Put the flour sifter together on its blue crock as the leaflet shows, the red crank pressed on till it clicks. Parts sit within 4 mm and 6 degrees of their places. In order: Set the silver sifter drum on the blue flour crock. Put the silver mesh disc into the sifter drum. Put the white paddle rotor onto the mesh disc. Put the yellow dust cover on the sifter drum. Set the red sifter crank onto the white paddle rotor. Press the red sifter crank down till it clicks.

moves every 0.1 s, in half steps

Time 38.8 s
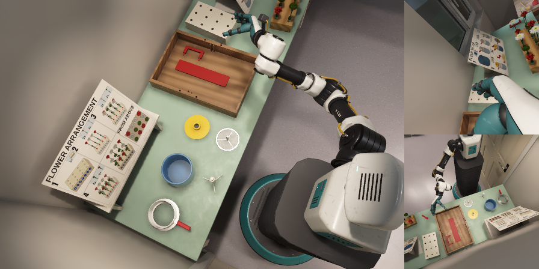C572 R499756438410531531539526588096t515488623i521606624m504606625r487607622l472604602e590783371

R500496496
R496504488501496498500
R491518473503490497500
R484538451507480492500
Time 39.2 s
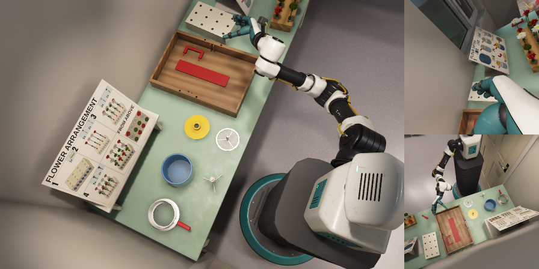C572 R498758436409532528536524590096t515488623i521606624m504606625r487607622l472604602e591783371

R477556431509472488500
R474566417509466486500
R470570414509466486500
R470570414511466487500
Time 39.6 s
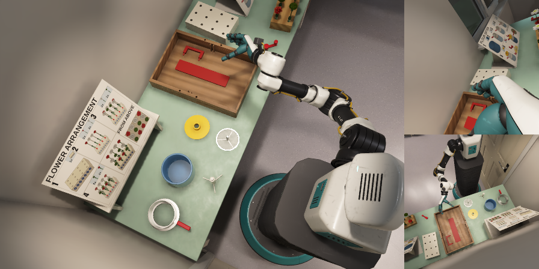C572 R493772420408539511518516597096t515488623i521606624m504606625r487607622l472604602e596790364

R469570413511464487500
R470570414512464485500
R469570413510464485500
R473562425509470486500
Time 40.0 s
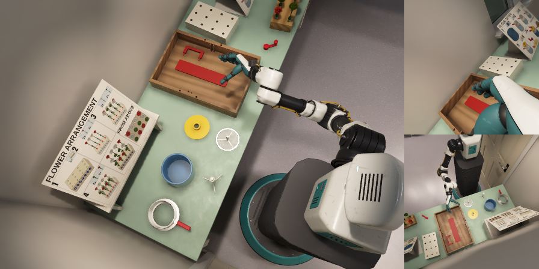C572 R488786404412547493496508600096t515488623i521606624m504606625r487607622l472604602e596799353

R477550438506474489500
R487530461505484493500
R494512481
hold
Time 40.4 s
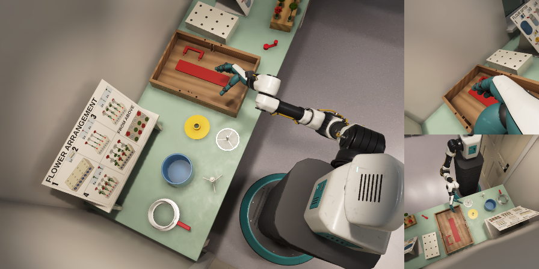C572 R485792397415550486487506599096t515488623i521606624m504606625r487607622l472604602e594803346

hold
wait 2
R497494497
R498494495
hold
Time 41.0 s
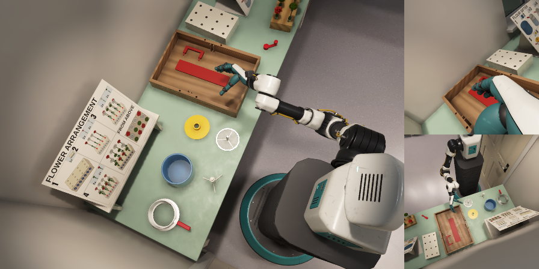C572 R485791397415550486488506599096t515488623i521606624m504606625r487607622l472604602e594804346

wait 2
Rt500499500i500502500
Rt500493497i500508496m500504498r500502499
Rt500485492i500517490m500513492r500509495l500505497
Rt501480487i500521485m500520487r500517489l499512491
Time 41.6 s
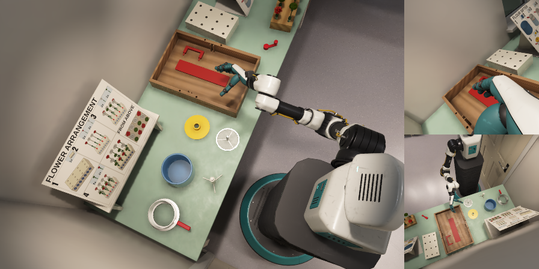C572 R485791397415550486488506599096t515482621i521611622m504611623r487609620l472605602e594804346

Rt499483487i500518487m500519486r500518487l499515488
Rt499489490i500511489l498515486
Rt500494494i500505494m500506494r500509493
R499496497m500502498r500505496l499506493
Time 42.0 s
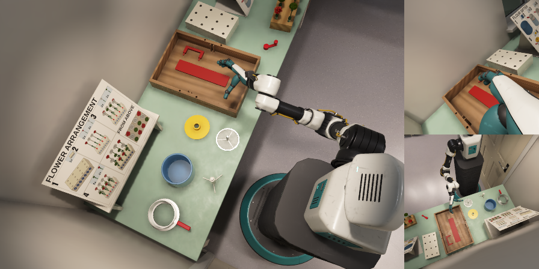C572 R485791397415550486488506599096t515464607i521629608m504629609r487628607l470622587e594804346

Rl499503496
B500501503
B499502512
B498504526
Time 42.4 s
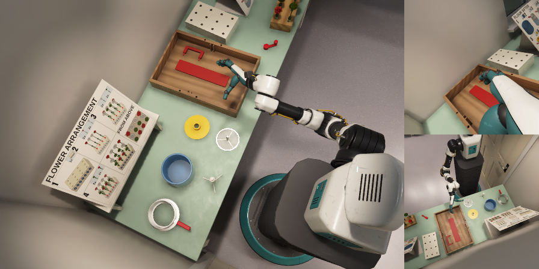C572 R484791396415550485486506599096t515464606i521630607m504630608r487631605l470624585e592804346

B496507540
B495510552
B494511562
B493512571
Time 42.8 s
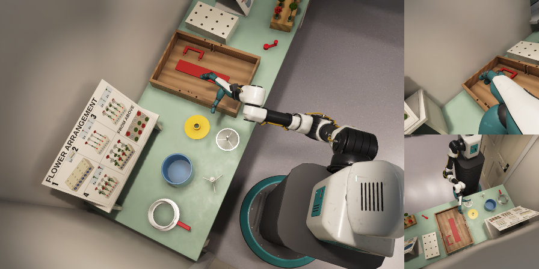C572 R466791377418550474473506596096t515464606i521630607m504630608r487631605l470624585e581804343

B492513576
B492514579
B492514578
B492513577
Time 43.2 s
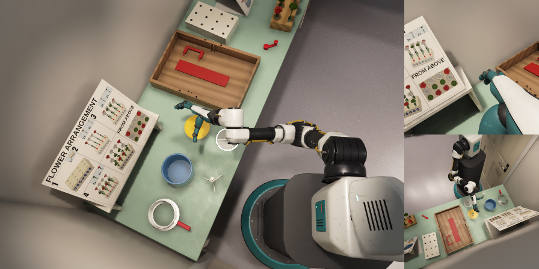C572 R445791345426550456452506588096t515464606i521630607m504630608r487631605l470624585e564804337

B493512571
B494511564
B495509554
B496507541
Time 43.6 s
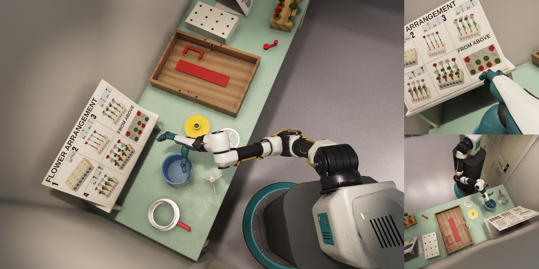C572 R433791314435551443437506577096t515464606i521630607m504630608r487631605l470624585e552804329

B497505528
B499503514
hold
hold
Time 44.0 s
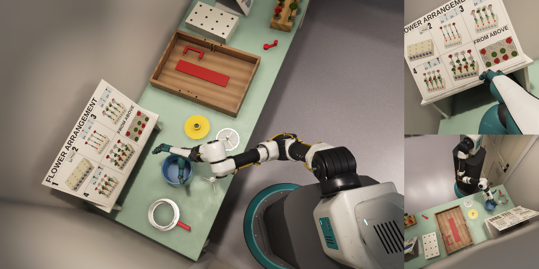C572 R431791305438550440433506574096t515464606i521630607m504630608r487631605l470624585e548804326

R495514485503494499500 B500500500
R489530468507486498500
R480554445510476495500
R474570433515470495500
